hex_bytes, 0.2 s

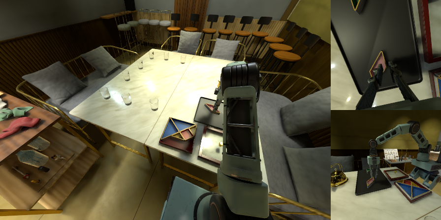R 376 607 567, 0 100 1, -37 1 -93, 22. Base. Camera 677, 0 74 67, 100 0 0

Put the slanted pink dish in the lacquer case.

8017F287D800800800D72800800800
